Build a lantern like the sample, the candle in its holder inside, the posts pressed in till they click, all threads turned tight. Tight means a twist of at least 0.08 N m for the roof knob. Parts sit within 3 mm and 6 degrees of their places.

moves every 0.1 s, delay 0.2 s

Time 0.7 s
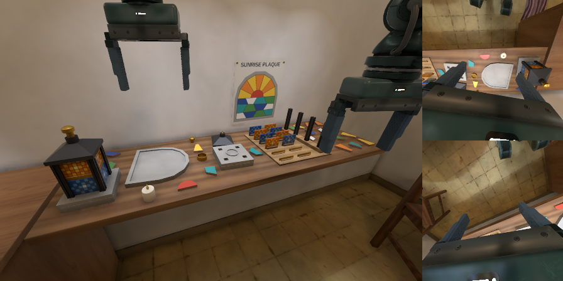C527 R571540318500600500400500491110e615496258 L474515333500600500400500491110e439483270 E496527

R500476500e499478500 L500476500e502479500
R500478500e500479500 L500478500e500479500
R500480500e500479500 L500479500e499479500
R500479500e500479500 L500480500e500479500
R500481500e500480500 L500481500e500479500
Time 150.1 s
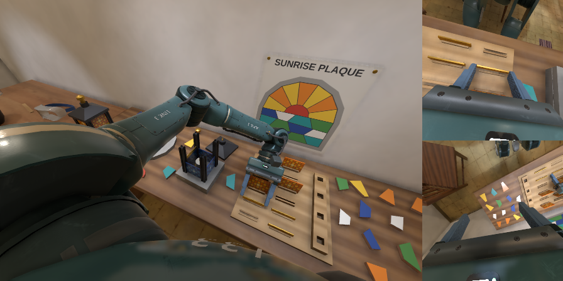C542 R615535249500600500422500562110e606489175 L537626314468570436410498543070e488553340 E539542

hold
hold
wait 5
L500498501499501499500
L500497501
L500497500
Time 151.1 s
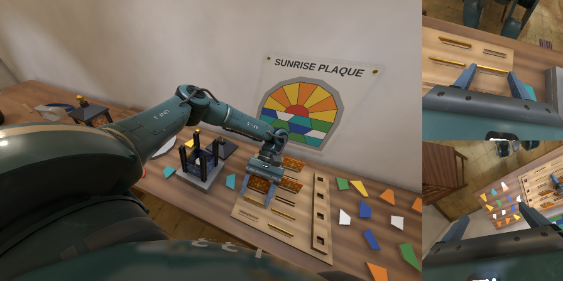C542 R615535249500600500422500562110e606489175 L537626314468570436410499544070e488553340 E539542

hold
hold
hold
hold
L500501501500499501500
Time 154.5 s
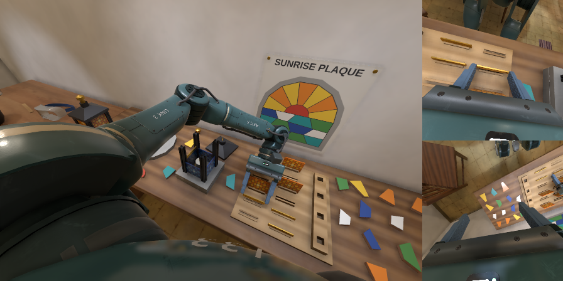C542 R615535249500600500422500562110e606489175 L537625315468570436410498543070e488553340 E539542

L499502498499501501500
L499504497
L499503497
hold
hold
hold
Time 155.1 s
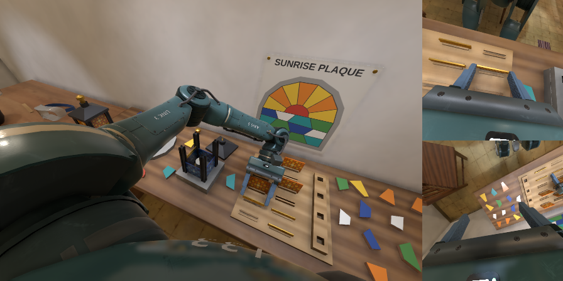C542 R615535249500600500422500562110e606489175 L536626314467569436410498544070e488554340 E539542

L500502500
L500504500
L500506500
L500499500
hold
hold
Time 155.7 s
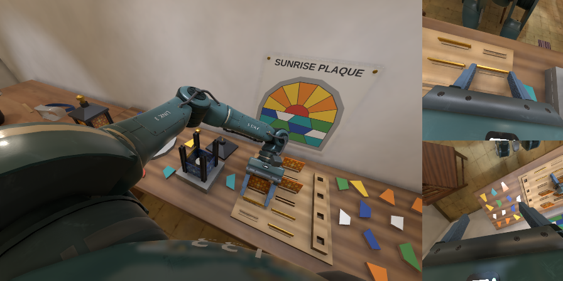C542 R615535249500600500422500562110e606489175 L537627314467569436410498544070e488554340 E539542

hold
hold
hold
hold
L500498501
L500497501
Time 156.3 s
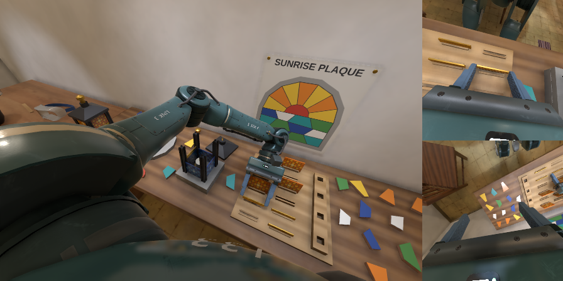C542 R615535249500600500422500562110e606489175 L536626314467569436410498544070e488554340 E539542

L500497500
hold
hold
hold
hold
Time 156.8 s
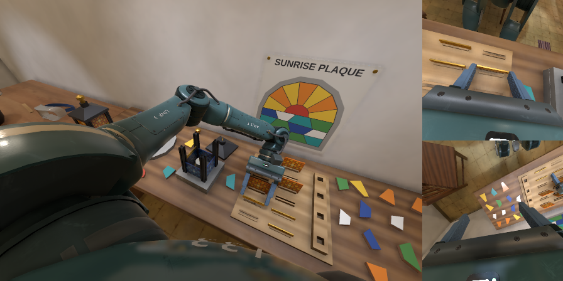C542 R615535249500600500422500562110e606489175 L536625314467569435410498544070e488553340 E539542

L501501502
L502502504
L502502504501500500500
hold
hold
hold
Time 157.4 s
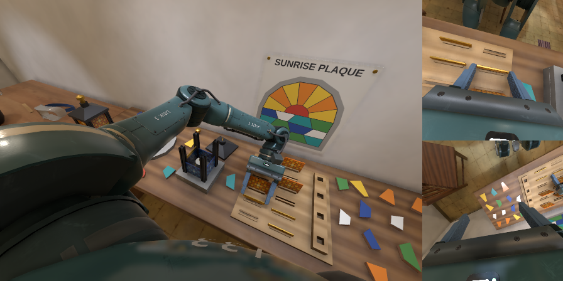C542 R615535249500600500422500562110e606489175 L537625315467570436410497544070e489554340 E539542

hold
hold
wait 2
L500502500
L500504500
L500506500
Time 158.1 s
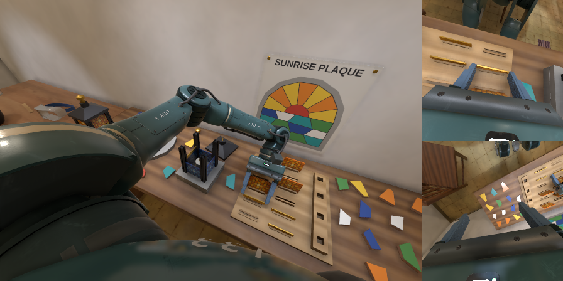C542 R615535249500600500422500562110e606489175 L537626315467570436410497544070e489553340 E539542

L500499500
hold
hold
hold
hold
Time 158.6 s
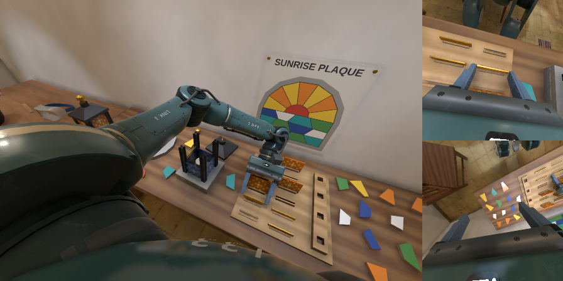C542 R615535249500600500422500562110e606489175 L537626315467570436410498544070e489554339 E539542

hold
hold
hold
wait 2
L500494500502500498500
L499489498506500496500
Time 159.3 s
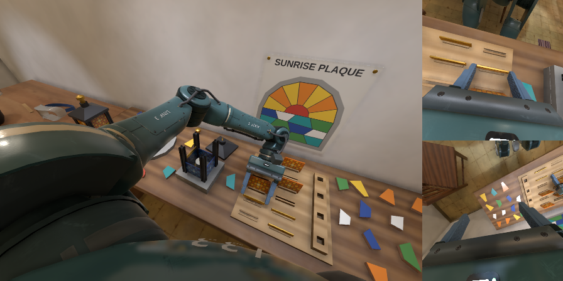C542 R615535249500600500422500562110e606489175 L537626315467570436410498544070e489554339 E539542

L496490492510501494500
L492495485512501494500
L489498479508500496500
L488500476
L490503480
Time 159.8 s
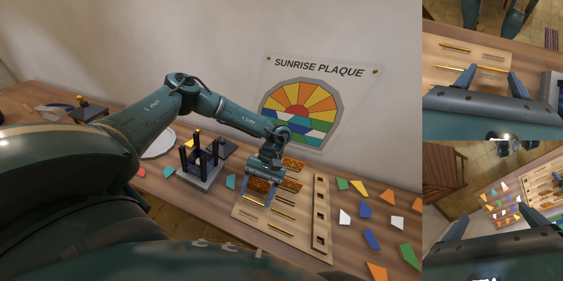C542 R615535249500600500422500562110e606489175 L534622310473581448410498544070e481546343 E539542

L493505486500500500500
L497504493
L499503498
hold
hold
